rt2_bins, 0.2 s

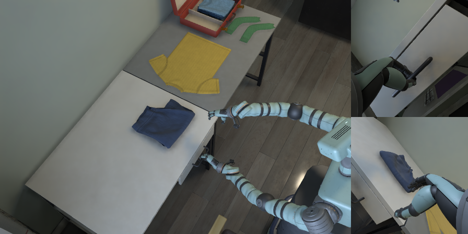R 741 -74 240, 20 5 -98, 96 20 21, 61, tips 13 3 105, 18 76 106, 3 76 105. L 742 75 29, 77 0 -64, -64 0 -77, 0, tips 12 -36 103, 18 -41 104, 3 -40 102. Base. Camera 315 842 1955, 31 -41 -86, -85 -53 -6

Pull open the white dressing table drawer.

0 128 128 128 128 128 128 62 128 128 128 128 128 128 128 128 128 121 128 128 128 128 128 254 128 128 128 128 128 128 128 128 128 128 128 128
